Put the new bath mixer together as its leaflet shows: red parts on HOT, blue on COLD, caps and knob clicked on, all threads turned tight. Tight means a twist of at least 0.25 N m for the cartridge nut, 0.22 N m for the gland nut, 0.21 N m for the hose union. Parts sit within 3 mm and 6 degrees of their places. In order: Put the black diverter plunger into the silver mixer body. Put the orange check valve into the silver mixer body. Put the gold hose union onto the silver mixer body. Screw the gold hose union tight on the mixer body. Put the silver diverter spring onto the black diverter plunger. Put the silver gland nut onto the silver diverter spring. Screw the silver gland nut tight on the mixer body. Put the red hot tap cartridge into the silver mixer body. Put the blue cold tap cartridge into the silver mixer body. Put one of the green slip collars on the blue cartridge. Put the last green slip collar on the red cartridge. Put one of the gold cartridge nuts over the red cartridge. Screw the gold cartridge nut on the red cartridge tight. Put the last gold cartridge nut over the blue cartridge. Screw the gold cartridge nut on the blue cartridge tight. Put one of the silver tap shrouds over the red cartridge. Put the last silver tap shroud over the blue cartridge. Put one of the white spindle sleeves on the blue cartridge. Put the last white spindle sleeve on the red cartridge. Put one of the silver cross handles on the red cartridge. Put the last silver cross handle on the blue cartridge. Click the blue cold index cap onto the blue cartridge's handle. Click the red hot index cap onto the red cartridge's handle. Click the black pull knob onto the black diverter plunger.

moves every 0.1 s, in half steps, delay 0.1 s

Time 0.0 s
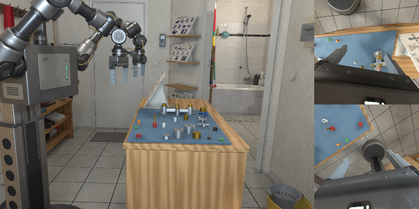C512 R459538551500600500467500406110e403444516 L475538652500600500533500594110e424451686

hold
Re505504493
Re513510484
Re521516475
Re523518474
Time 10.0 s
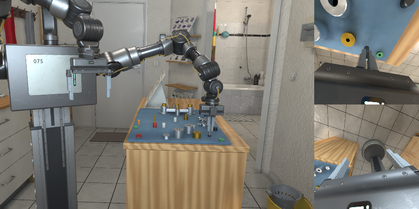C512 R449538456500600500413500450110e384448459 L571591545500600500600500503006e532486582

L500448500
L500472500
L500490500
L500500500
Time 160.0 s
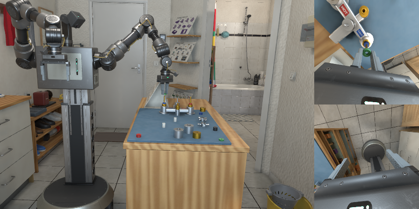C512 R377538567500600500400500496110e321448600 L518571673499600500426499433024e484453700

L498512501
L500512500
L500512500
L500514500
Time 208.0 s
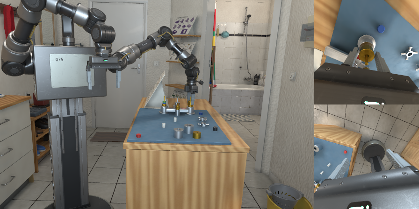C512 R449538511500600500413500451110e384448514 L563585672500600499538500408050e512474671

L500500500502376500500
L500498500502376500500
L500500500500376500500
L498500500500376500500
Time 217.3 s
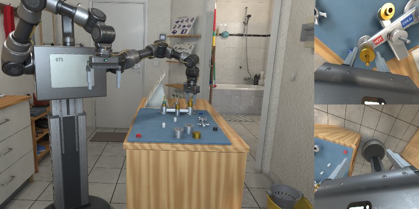C512 R449538511500600500413500451110e384448514 L563586672500600500436500577050e508495687

hold
L500498500500502500460
L500500500500512500460
L500500500500550500460e500494498
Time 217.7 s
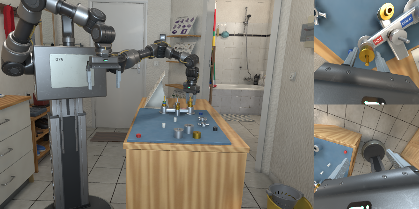C512 R449538511500600500413500451110e384448514 L563586672500600500437500578050e507495687

L498500500500592500460
L500500500498620500490
L500500500498626500490
L500500500498628500490
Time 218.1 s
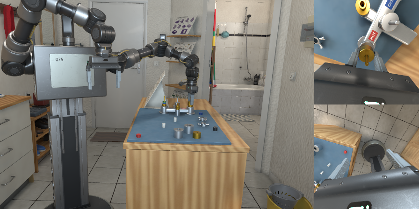C512 R449538511500600500413500451110e384448514 L563586672500600500490500600040e508492686

L500500500498628500500
L500498500498628500500
L500498500498628500500
L500500500498626500500
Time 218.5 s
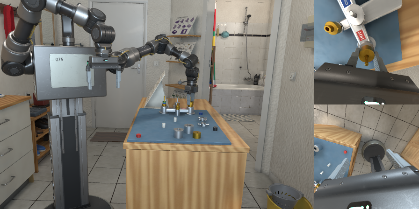C512 R449538511500600500413500451110e384448514 L563586672500600500567500574040e509487683

L500500500498628500500
L500500500498628500500
L500500500498626500500
L500500500500626500500
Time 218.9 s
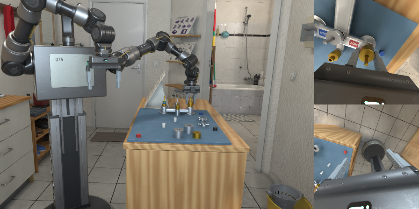C512 R449538511500600500413500451110e384448514 L563586672500600500600500501040e510482679

L500500500500628500500
L500500500500626500500
L500500500500628500500e508482477
L500500500500628500500
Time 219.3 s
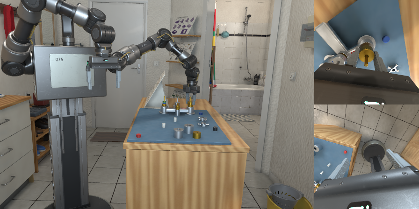C512 R449538511500600500413500451110e384448514 L563586672500600500568500427040e511477674

L500500500500626500500
L500500500498626500500
L500500500498626500500
L500500500498628500500
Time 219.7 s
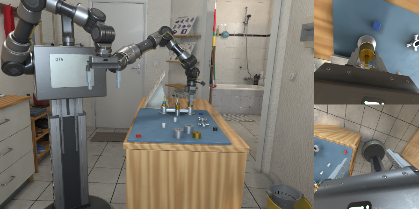C512 R449538511500600500413500451110e384448514 L563586672500600500503500400040e513474669

L500500500498630500500
L500500500498628500500
L500500500498626500500
L500500500498626500500
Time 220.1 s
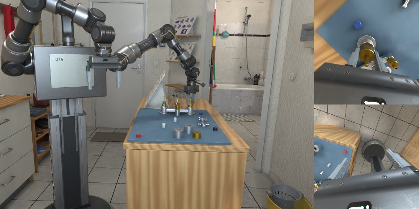C512 R449538511500600500413500451110e384448514 L563586672500600500421500439040e516471663

L500500500500628500500
L500500500500628500500
L500500500500628500500
L500500500500626500500
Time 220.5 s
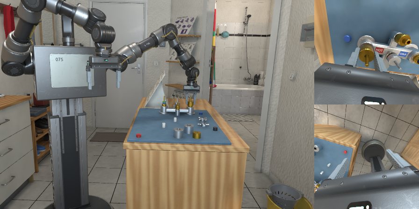C512 R449538511500600500413500451110e384448514 L563586672500600500401500517040e519469656

L500500500500620500500
L500498500500582500500
hold
L500498500500508500500
